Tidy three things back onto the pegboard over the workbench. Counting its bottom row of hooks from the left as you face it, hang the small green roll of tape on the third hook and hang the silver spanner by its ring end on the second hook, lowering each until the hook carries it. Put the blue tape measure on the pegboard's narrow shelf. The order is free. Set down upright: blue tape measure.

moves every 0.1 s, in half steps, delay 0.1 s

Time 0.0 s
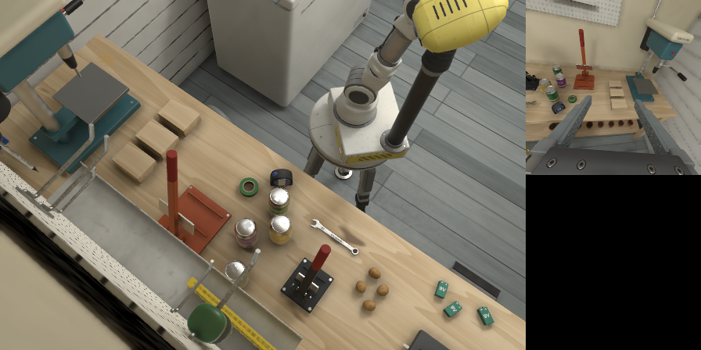C566 R503723481432548445433489573080e603706453

hold
R493508493500496500500
R484524480500490497500
R467542468497482494500
R452554460497474491500
R440564452496466490500
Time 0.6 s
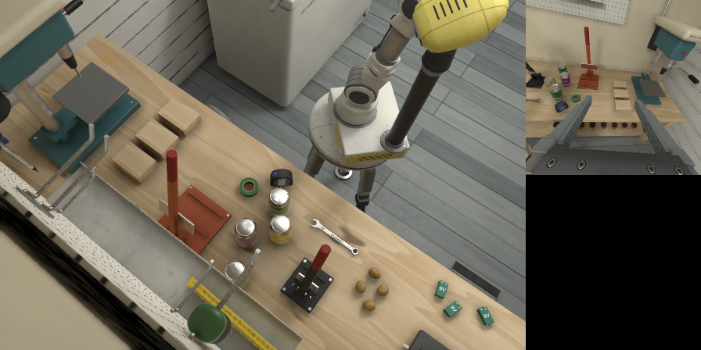C566 R497730475441550437424492565080e596705456

R437568447496464490500
R441572443497464491500
R447574437500464492500
R454576430500466492500
R463576425503468492500
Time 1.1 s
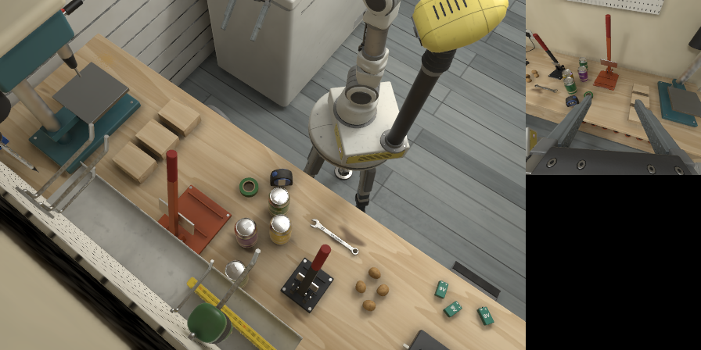C566 R483748460468553421408500538080e573704462

R475576423505472493500
R486578420507476496500
R496578419509480497500
R505576417510484499500
R510576417510486499500
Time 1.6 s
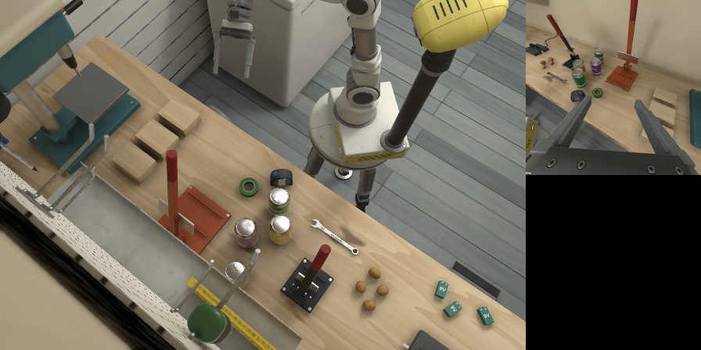C566 R480768439487559420402502518080e564705461

R516574417511490500500
R520574419511492500500
R524572417510494502500
R524574417510494502500
R524576417508496503500
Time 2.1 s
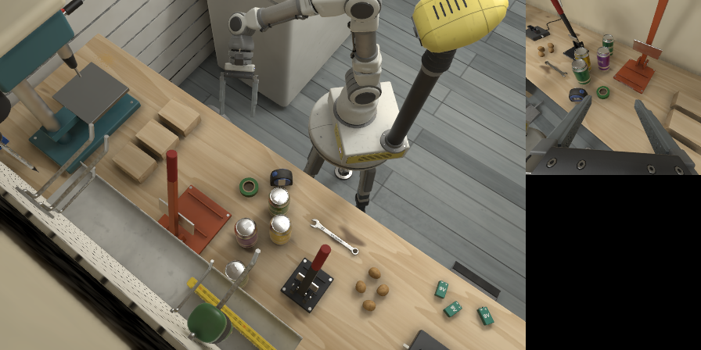C566 R485787418492565425401501511080e565705457

R524578420508496503500
R523578422507498502500
R518578426507496502500
R517584427506496500500
R510584434503496500500
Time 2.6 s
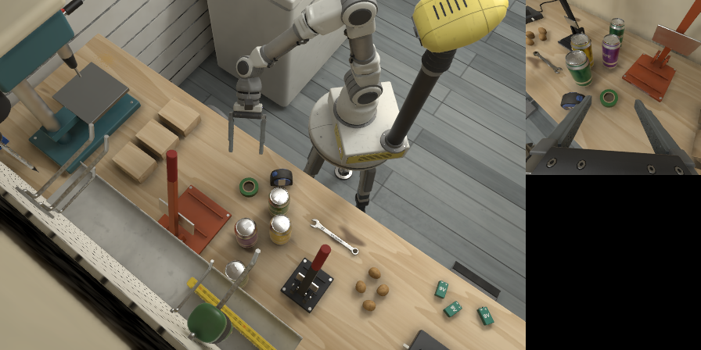C566 R490807398494570429400499507080e558707453

R506580442501494499500
R502566458501494499500
R501550472501494499500
R499528487
R499512496500498500500
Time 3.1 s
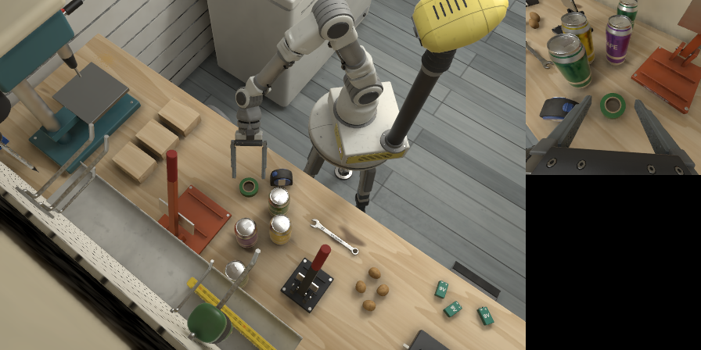C566 R491823388498571429400500502080e545712448

R501502499
hold
hold
R499518496
R498536489
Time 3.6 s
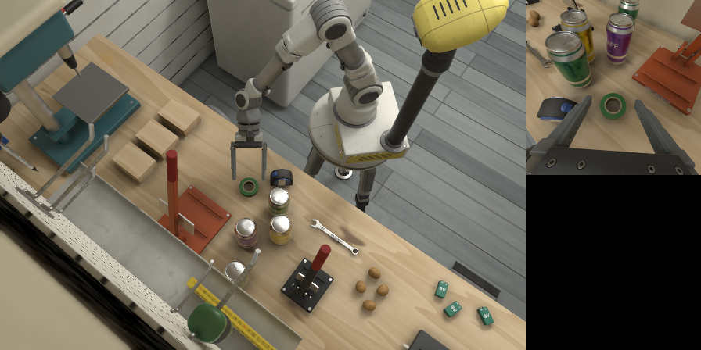C566 R491824388498571429400500502080e544712447

R498548486
R499546487
R497542491
R499534493
R500518497
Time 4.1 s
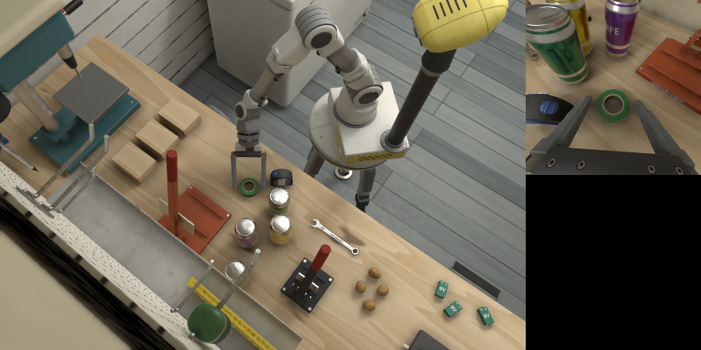C566 R490835385498571429400500502080e535718445

hold
R500500500
hold
hold
R500500500501500499460
R500500500501500499460
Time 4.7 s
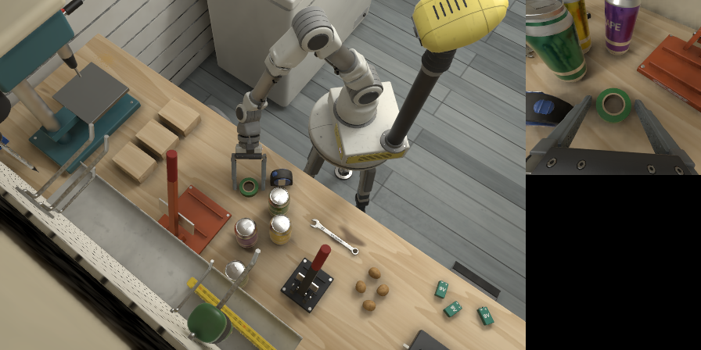C566 R491836385499571429400500502080e534718445

R500500500500500500460
R500500500500500500460
R500500500500500500490
R500500500500500500490
R500500500500500500490
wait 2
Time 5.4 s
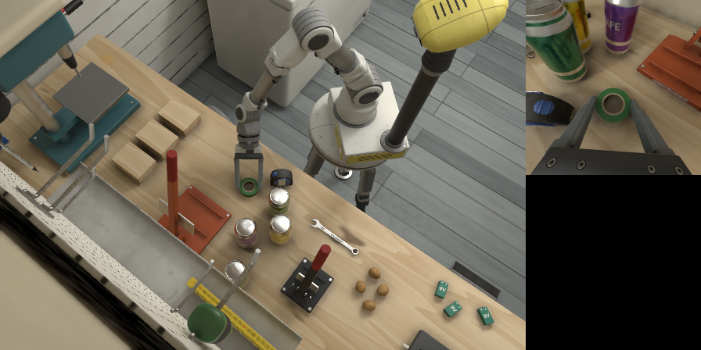C566 R491836385499571430400500502060e534718444

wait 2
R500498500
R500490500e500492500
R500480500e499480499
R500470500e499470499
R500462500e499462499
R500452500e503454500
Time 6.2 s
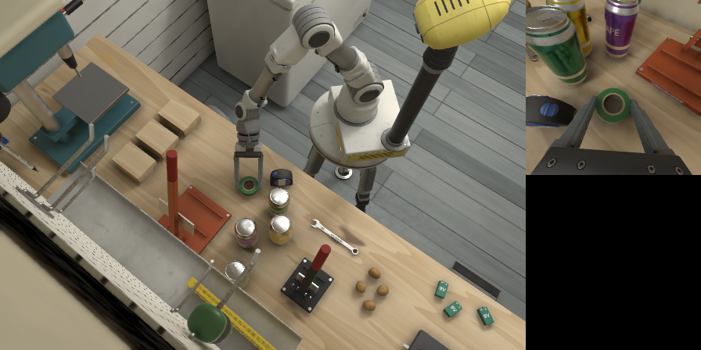C566 R491831385499571430400500502060e535712444

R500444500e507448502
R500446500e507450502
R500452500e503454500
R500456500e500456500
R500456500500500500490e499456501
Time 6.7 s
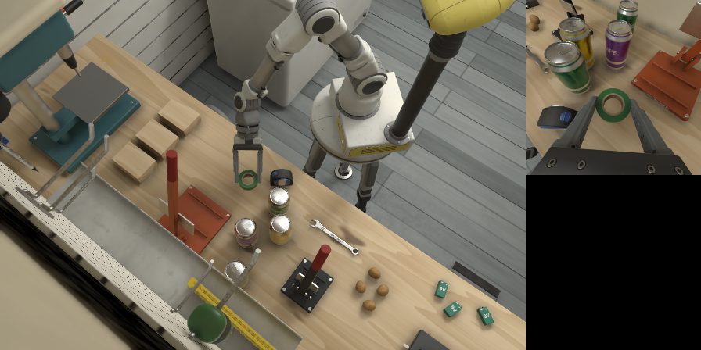C566 R490818385499571430400500502051e536700444

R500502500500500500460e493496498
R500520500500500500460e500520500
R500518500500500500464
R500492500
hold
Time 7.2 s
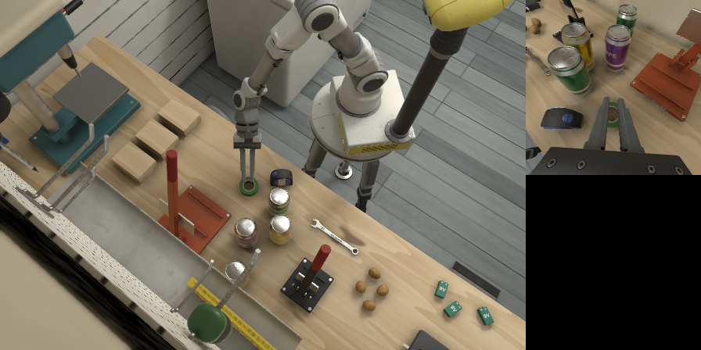C566 R491817385498571430400500502000e536700445

R500502500500500500540
R500500500500500500540
R500500500500500500540
R500500500500500500540
R500500500500500500540
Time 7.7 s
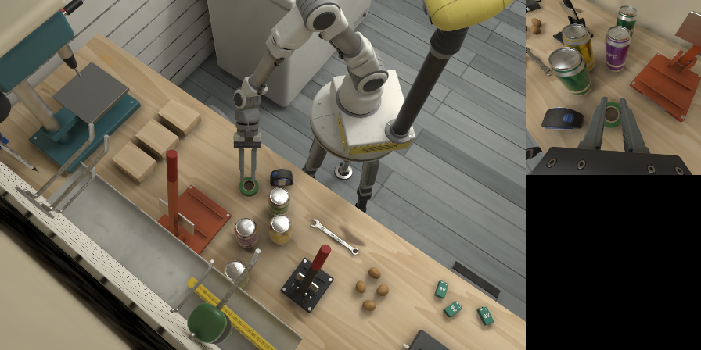C566 R490817385498571430400500502036e536700445

R500500500500500500536
hold
hold
hold
hold
R500516503
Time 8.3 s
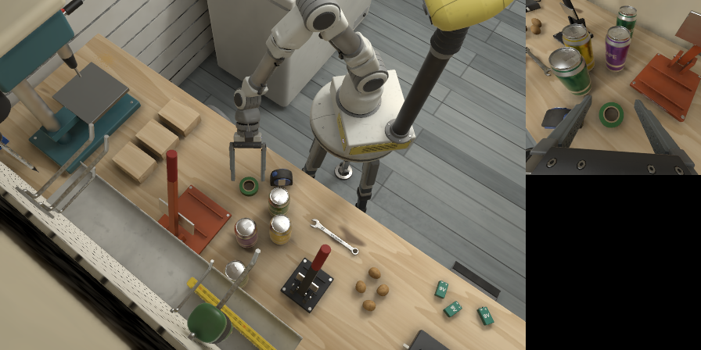C566 R491817385498571430400500502079e536700445

R500536503
R500556506
R500562506499500499500
R500558506
R499548501
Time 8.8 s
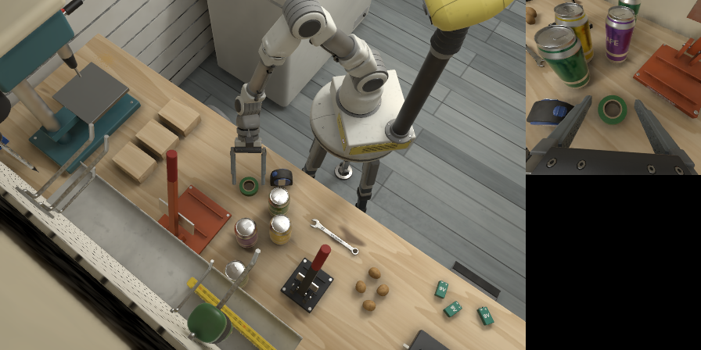C566 R490829386499571429400501502079e526707444

R500538497
R500530497
R501518499
hold
hold
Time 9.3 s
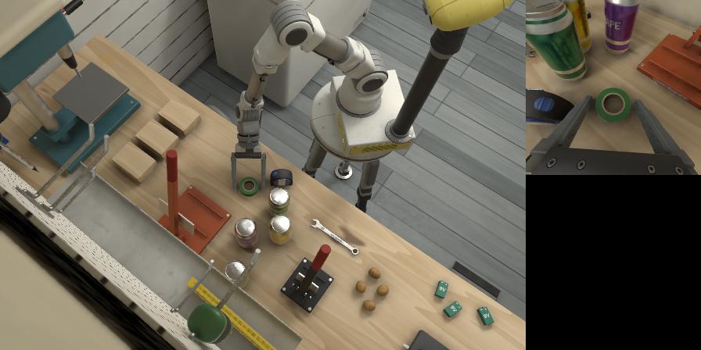C566 R491836386499571429400500502079e521712443

hold
R500500500500500500460
R500500500500500500460
R500500500500500500460
R500500500500500500460
R500500500500500500490
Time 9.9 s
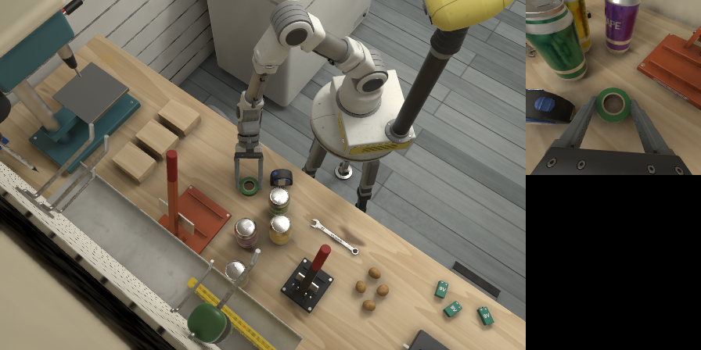C566 R491836386499571429400500502060e521712443

R500500500500500500490
R500500500500500500490
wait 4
R500496500
R500488500e502488496
R500476500e502474496
R499464499e500462497
R500454500e504454502
R500446500e508448503
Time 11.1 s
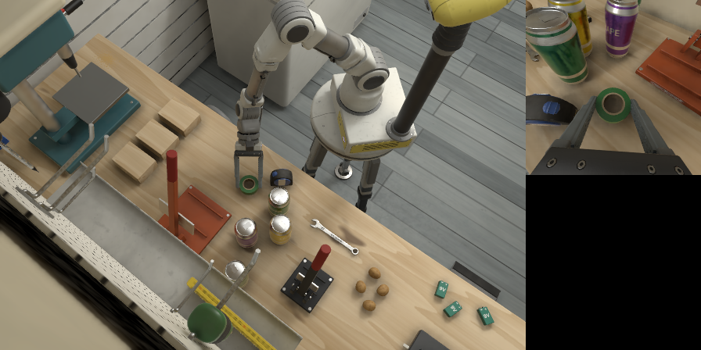C566 R490830386499571429400500502060e521705443

R500450500e506452503
R500456500e503456500
R500460500e499458499
R500458500e499458499
R500456500e500456500
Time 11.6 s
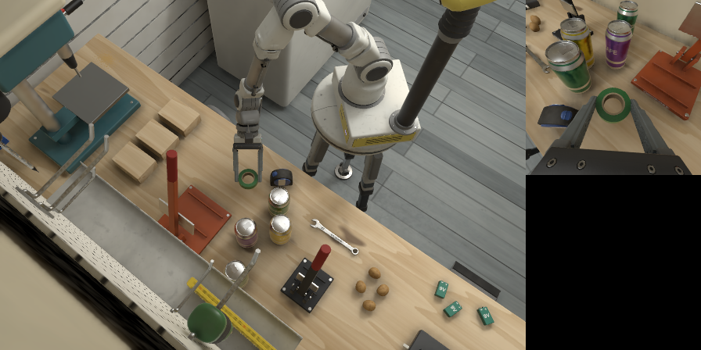C566 R491818386499571429400500502060e522693443

R500458500e499458501
R500458500e499456501
R499458501e497456500
R500456500e500456500
R500456500e500456500
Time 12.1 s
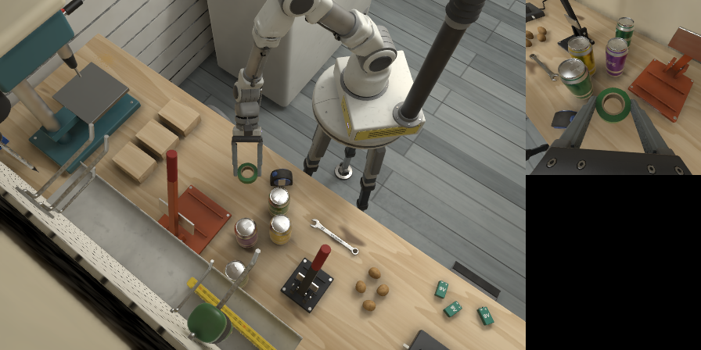C566 R490807386499571429400500502060e522682443

R500456500e500456500
R500456500e500454500
R500456500e500454500
R500464500e496460498
R500474500e490470498
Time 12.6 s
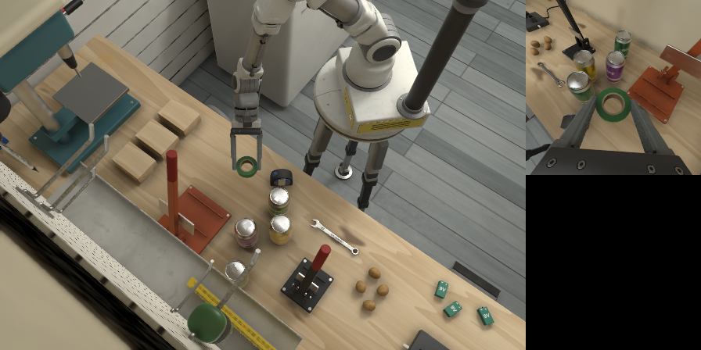C566 R491796386499571429400500502060e522671443

hold
hold
hold
hold
hold
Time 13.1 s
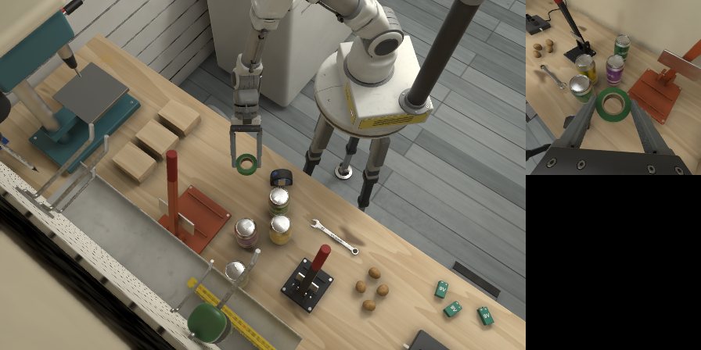C566 R490794386499571429400500502060e521669442

hold
R496480490494502503500
R492456477487502504500
R492430461480504505500
R490414452474506505500
R489402442467506506500
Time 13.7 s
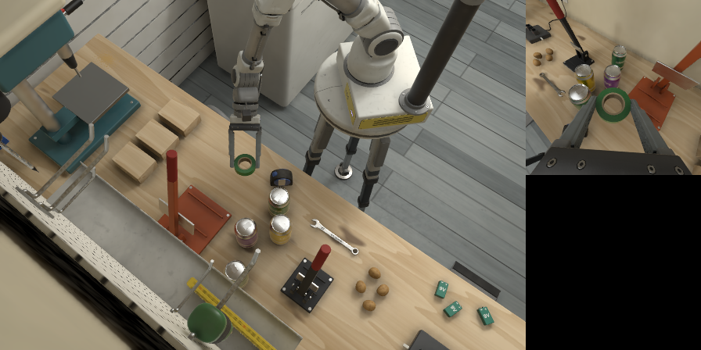C566 R489784380495563423400498504060e525665444

R488398440464506506500
R488394440464506506500
R488394443464506506500
R485392443463506507500
R481392444464508509500
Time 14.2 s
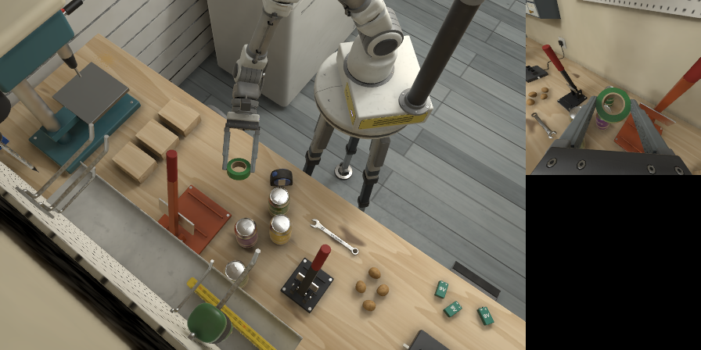C566 R486758365489538408401495511060e532660446

R478390447464508509500
R478390450464508509500
R476392454466510510500
R473390457466510513500
R473392459467510512500
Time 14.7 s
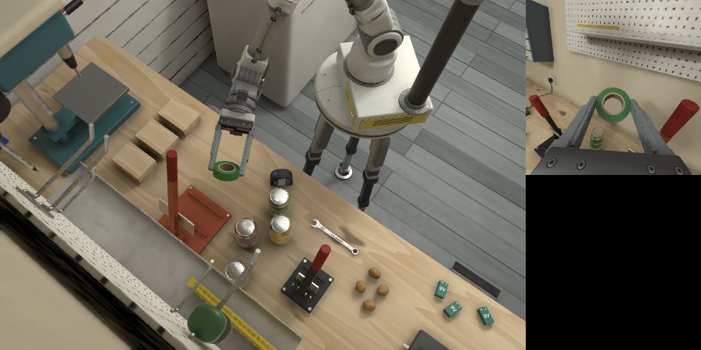C566 R481730352479507402402492520060e536658446

R469392461467512512500
R467390462468512513500
R466388463468512513500
R464392468470512514500
R461392470470514514500
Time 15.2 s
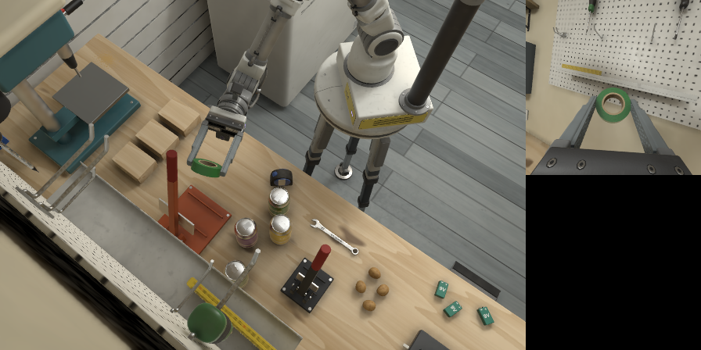C566 R472702342471478407406489532060e537657443

R460390472471514513500
R459390473471514513500
R460394474474514513500
R458394476475514515500
R457396474475514515500
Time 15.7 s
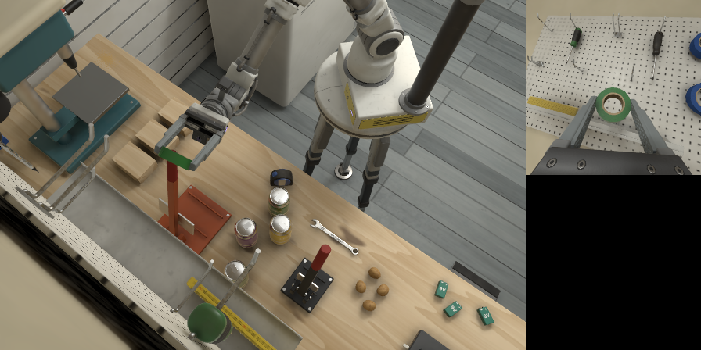C566 R462674335465453419412487546060e534660439

R454398474475516515500
R454410471477516513500
R459424470478514512500
R467448473483510511500
R475468479487506507500
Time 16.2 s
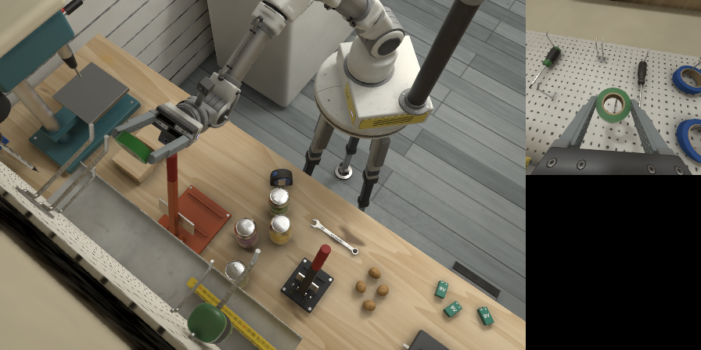C566 R451651328463434435420487559060e527668430

R488486490493502504500
hold
R500500500
hold
hold
R488498484
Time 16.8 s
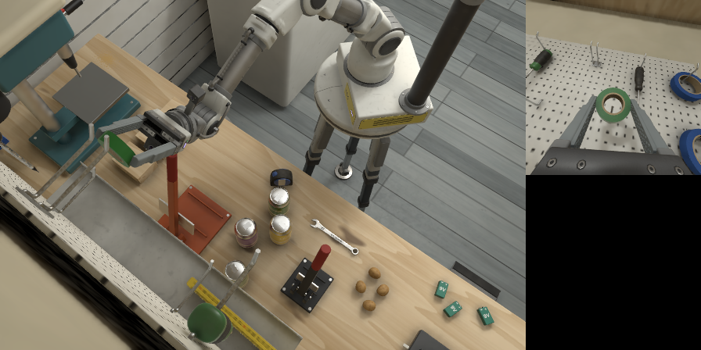C566 R449649326464430439421488560060e525670428

R476498468500502500500
R469500458
R470500459
R472500464
R472502464
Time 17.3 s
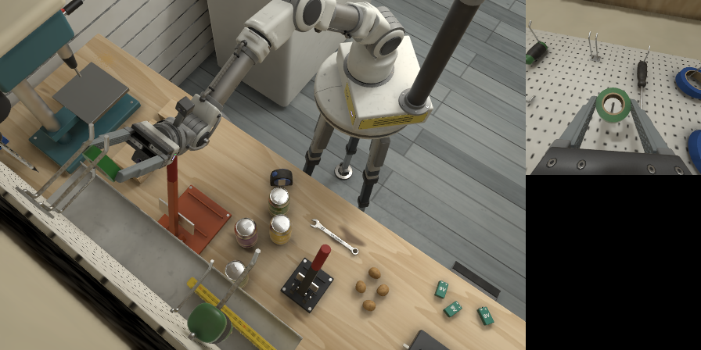C566 R443648318463430439422488561060e520679420

R473510465
R478516471
R482524478e481540482
R488526484
R492522491
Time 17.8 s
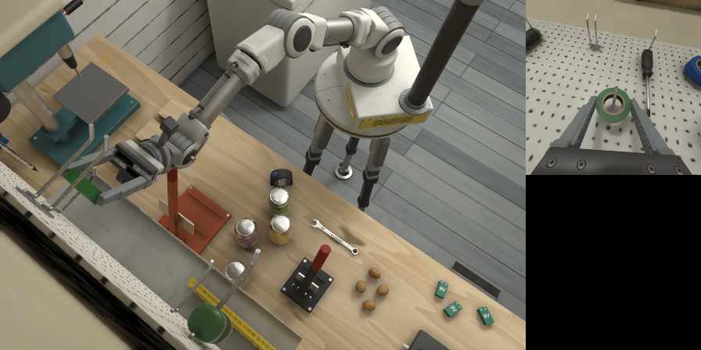C566 R437652310463430439422488561060e516690414

R497516497
hold
hold
hold
R499502499500500500520
